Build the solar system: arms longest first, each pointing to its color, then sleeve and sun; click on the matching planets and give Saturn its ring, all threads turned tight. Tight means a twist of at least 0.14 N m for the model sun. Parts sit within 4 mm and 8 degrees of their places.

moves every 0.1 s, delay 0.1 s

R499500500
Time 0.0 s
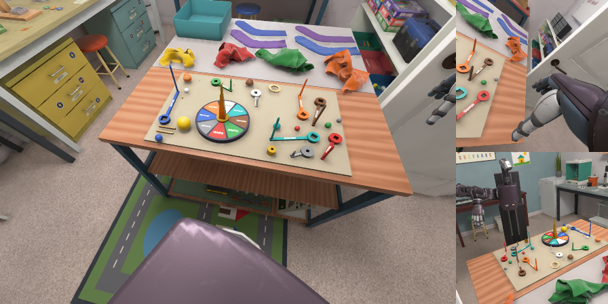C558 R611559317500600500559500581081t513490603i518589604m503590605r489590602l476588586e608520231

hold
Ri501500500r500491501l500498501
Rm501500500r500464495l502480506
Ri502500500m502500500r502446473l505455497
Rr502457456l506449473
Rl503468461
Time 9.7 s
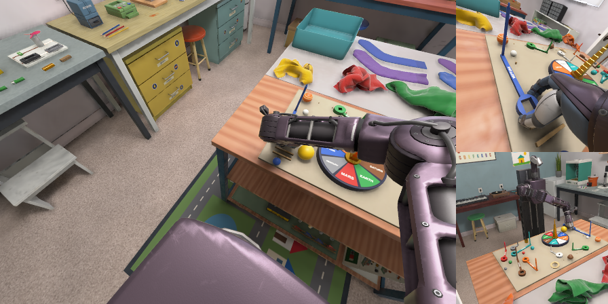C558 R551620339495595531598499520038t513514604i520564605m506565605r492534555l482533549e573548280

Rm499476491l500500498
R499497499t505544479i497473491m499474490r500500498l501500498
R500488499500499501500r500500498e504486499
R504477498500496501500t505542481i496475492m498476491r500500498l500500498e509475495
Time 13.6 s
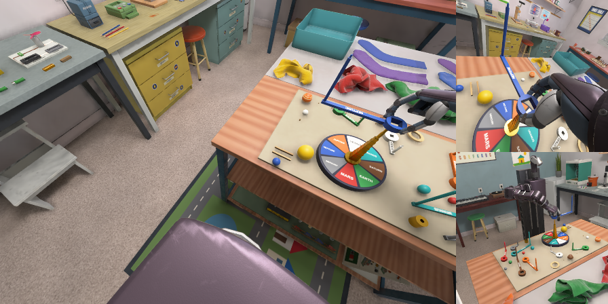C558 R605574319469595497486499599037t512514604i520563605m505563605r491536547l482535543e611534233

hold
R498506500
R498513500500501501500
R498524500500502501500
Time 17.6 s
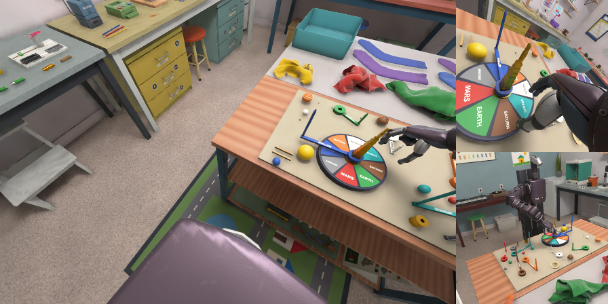C558 R622600315489599498475500597056t513505604i520573606m506574605r491534555l482533550e612546233

hold
hold
B503497502
B510489509
B521478518
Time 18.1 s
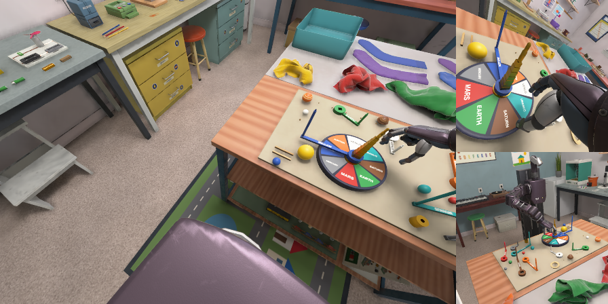C558 R623599315489599498475500597056t513505604i520573606m506574605r491534555l482533550e614546234

B531468527
B539462533
B542459535
B541460534
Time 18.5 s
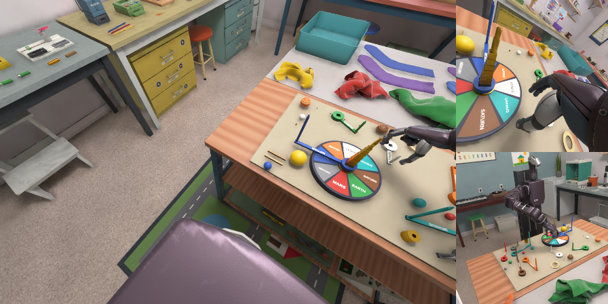C558 R623600315489599498475499597056t513505604i520573606m506574605r491534555l482533550e615546236

B535465531
B527472525
B517482515
hold
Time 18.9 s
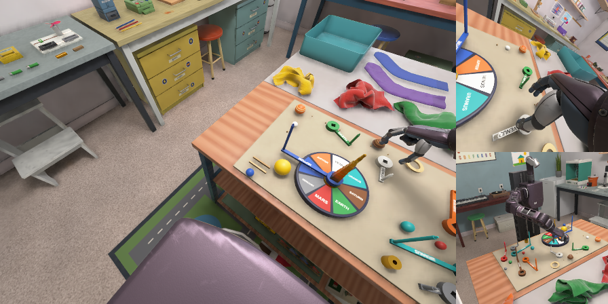C558 R622600315489599497475500597056t513505604i520573606m506574605r491534555l482533550e611546234

hold
hold
hold
hold
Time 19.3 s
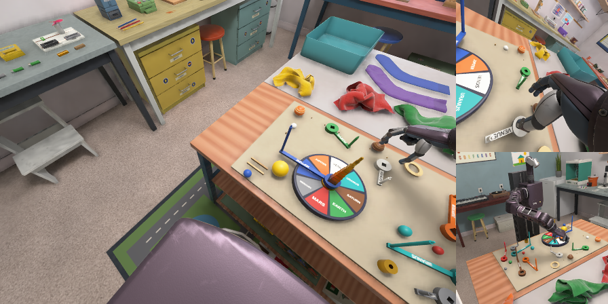C558 R622599315490599498475500597056t513505604i520573606m506574605r491534555l482533550e612546233

hold
hold
hold
hold
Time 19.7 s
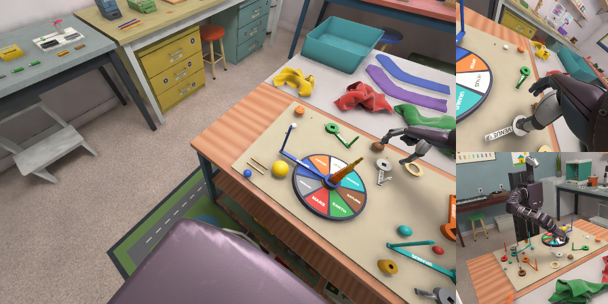C558 R622600315489599498475500597056t513505604i520573606m506574605r491534555l482533550e612546233

R503505499500499498500
R507511499501498497500
R512519498502496495500
R515523498502496493500
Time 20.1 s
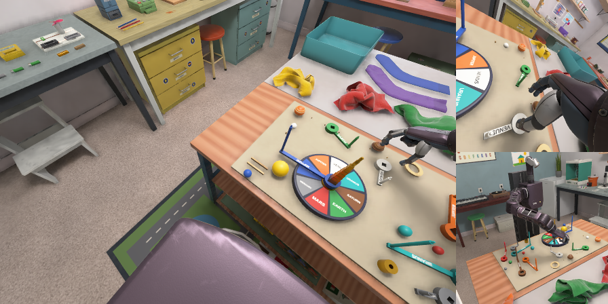C558 R625603315492600498473500596056t513505604i520573606m506574605r491534555l482533550e611549234

R514521498501496493500
R510515499501497495500
R505508499
hold
